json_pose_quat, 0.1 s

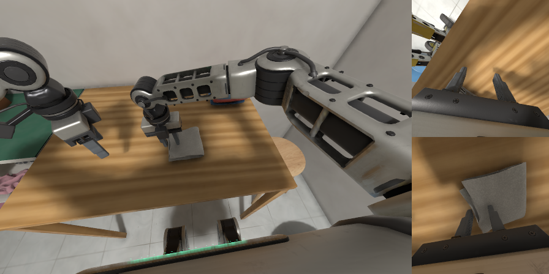R 423 73 41, 0 -8 -100, 0 -100 8, 34. L 365 244 140, -1 1 -100, 87 49 0, 60. Base. Head -8 52. Camera 114 -11 446, 61 -9 -79, -14 -99 0
{"right": {"position": [0.423, 0.073, 0.041], "rotation": [0.041, 0.999, 0.001, 0.001], "gripper": 0.034}, "left": {"position": [0.365, 0.244, 0.140], "rotation": [0.005, -0.507, -0.862, 0.000], "gripper": 0.060}, "base": [0.000, 0.000, 0.000], "head": [-0.140, 0.907]}

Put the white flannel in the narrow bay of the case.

{"right": {"position": [0.423, 0.083, 0.041], "rotation": [-0.003, 1.000, 0.001, -0.001]}}
